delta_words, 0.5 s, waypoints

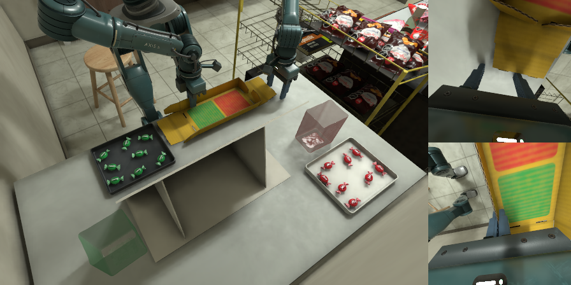R -67 634 628, -1 100 0, 53 0 -85, 1. L 229 636 700, 2 100 0, -53 1 85, 62. Base. Camera 652, 1 81 59, 100 -1 0

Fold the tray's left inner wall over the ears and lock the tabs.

R right 1 down 13 away 3 tipnear 3 tipright 3 open 1 L left 14 up 35 near 8 tipaway 0 open 1
